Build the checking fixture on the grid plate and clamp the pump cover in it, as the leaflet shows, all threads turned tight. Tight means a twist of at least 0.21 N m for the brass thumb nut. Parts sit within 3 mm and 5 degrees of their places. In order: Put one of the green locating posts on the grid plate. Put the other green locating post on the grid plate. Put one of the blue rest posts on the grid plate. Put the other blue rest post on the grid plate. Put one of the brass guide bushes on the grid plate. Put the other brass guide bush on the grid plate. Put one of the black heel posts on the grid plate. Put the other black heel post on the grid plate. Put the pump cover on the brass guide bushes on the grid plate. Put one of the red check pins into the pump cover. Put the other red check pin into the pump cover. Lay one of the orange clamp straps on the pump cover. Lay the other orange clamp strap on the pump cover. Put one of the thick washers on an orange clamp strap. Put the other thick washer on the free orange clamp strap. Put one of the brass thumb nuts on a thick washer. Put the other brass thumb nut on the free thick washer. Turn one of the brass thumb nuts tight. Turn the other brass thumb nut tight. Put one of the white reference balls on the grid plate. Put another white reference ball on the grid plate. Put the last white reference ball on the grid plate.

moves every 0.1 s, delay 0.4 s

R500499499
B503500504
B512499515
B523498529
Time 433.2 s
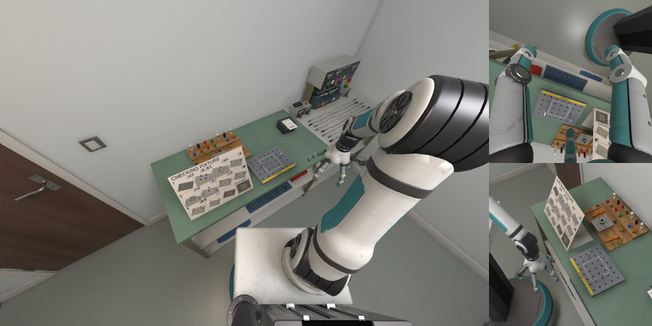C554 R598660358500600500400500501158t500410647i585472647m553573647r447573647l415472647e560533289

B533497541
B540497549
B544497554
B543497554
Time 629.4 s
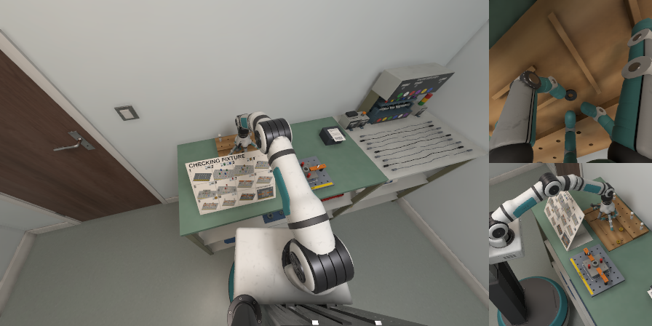C554 R496707425500600500472500596034t500475632i613464629m515520633r485520632l387463629e521590341

hold
Rt500503500m498498500r502498500
Rt500505500m497496500r503497500
Rr503497500
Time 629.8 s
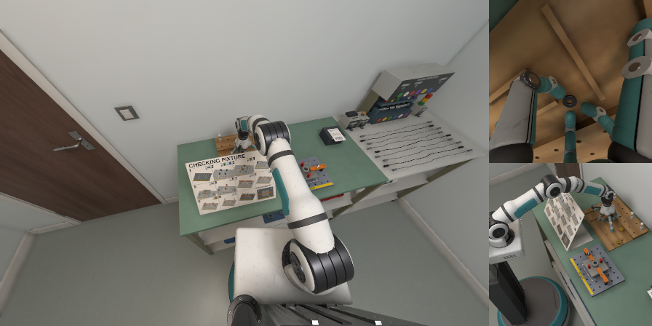C554 R496711425500600500472500596034t500475632i613464629m515520632r485520632l387463629e520593342

Rt500504500m497496500r503496500
R501499498t500504500m497497500
Rt500504501m497497501r502496501
Rt500504501m497497501r502496501
Rt500499500m501500500r501498500
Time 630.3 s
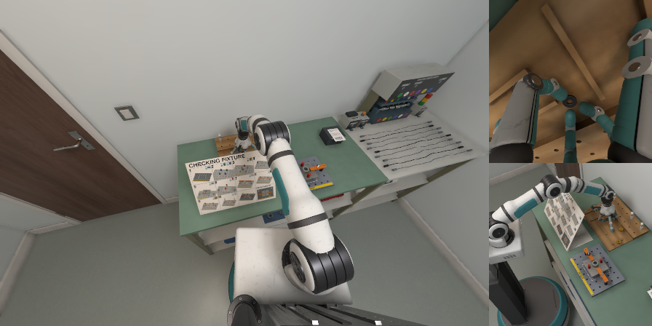C554 R496711425500600500472500596026t500479632i613464629m512517632r487517632l387463629e520593342

Rt500501498i498500501m499499498r501499498l502501502
Rt500503497i494502505m498497497r502498497l506502505
Ri494502505m498498498l506502505
Ri494502505l506502505
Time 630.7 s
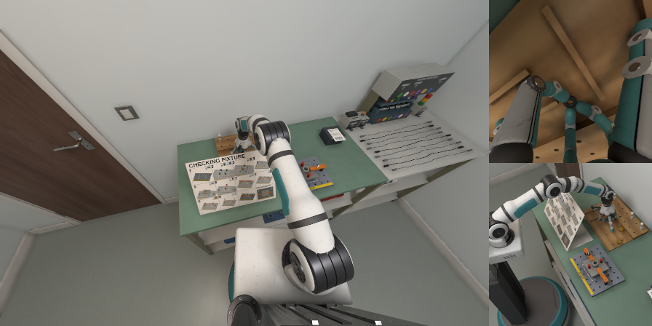C554 R496711425500600500472500596019t500483633i613464629m510514633r489514633l387463629e520593342

Ri494502505l506502505
Ri494502505l506502505
Ri494502505l506502505
R501495499
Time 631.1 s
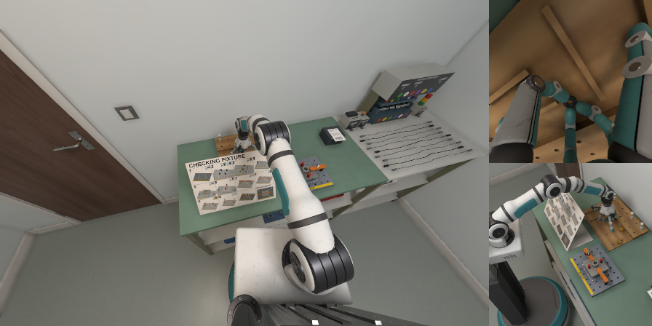C554 R496711425500600500472500596018t500483632i610464632m510513632r490514632l390464632e520593342

R501486499
R508477497501503500500i494502504r501498499l505501503
R519469493501507500500
R531470488500510500500i496501502l503501502
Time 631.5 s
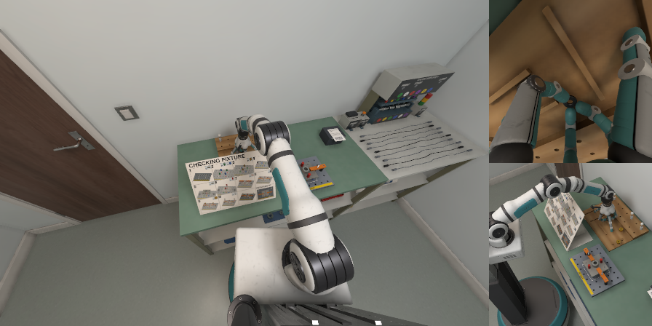C554 R496711425500600500472500596018t500483632i606466635m509513632r490514632l394466635e520593342

R540476485500512500500i496501502m499498499l504501502
R546483484500514500500
R548487482499515500500i496501502
R549489482499515500500l503501502
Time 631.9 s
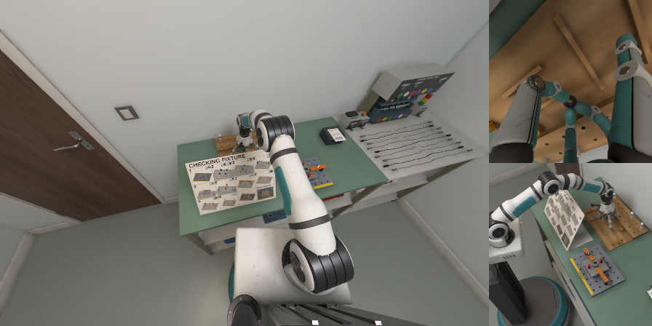C554 R500703423500600501477500597018t500483632i599468640m509513632r490514632l400467640e523585339

R549490482500516500500
R549490482500517500500
R549490482500517500500
R549491482500517500500
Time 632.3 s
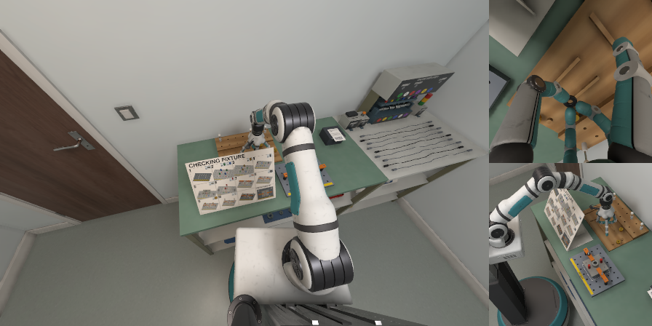C554 R519695417500600500497500600018t500483632i595469642m510513632r490514632l404469642e532571335

R549491482500517500500
R549491482499517500500
R549490482499517499500
R548490482500516499500
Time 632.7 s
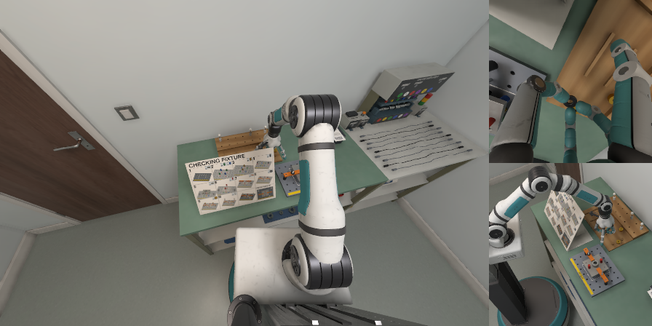C554 R540691409499600501522500597018t500483632i593470643m510513632r490514632l406469643e542562330

R548491482500516500500
R549491482500516500500
R549491482500516500500
R548492482500515499500
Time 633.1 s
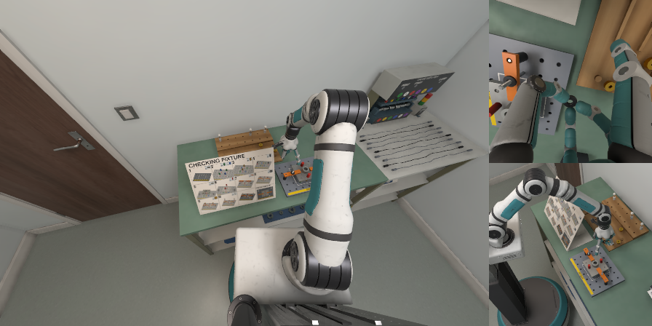C554 R561687401500600500547500588018t500483632i593470643m510513632r490514632l407469643e552557325

R548494482499514499500
R546500482499513500500
R541507484500511500500
R530511489500509499500
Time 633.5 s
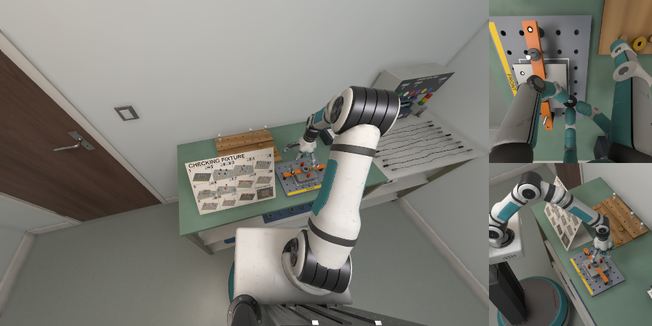C554 R582683394499600501567500574018t500483632i593470643m510513632r490514632l407469643e561553320

R516513494500506499500
R506510497
R501505498500501500500
hold
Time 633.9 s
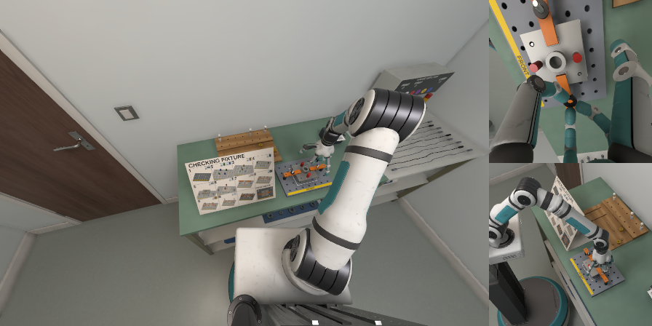C554 R601684386499600500580500560018t500483632i593470643m510513632r490514632l407469643e570553317

hold
hold
hold
R499499499
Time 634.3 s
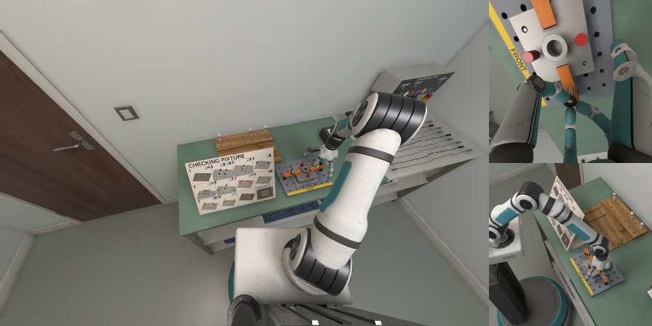C554 R606688385500600500583500555018t500483632i593470643m510513632r490514632l407469643e573556318

R498499500
hold
R500499499
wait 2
R500500499
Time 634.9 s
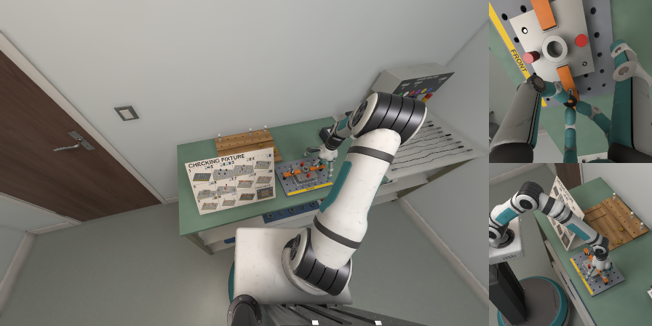C554 R606688385500600500584500555018t500483632i593470643m510513632r490514632l407469643e573556318

R500502499501500499500
R500504499
R500505499
R500505500
R500505499m498498499r502497498
R500505499
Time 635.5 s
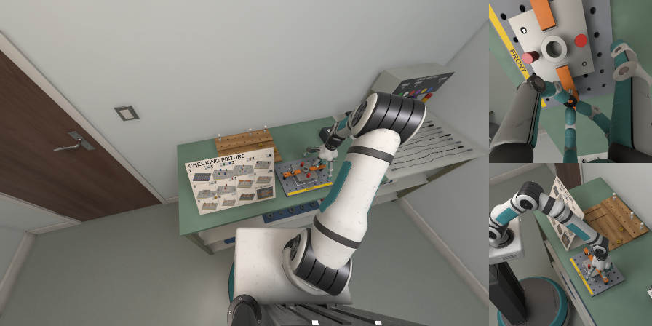C554 R606689385500600501584500555018t500483632i593470643m510513632r490514632l407469643e573556318

R500504499
R500504499
R500504499
R500505499
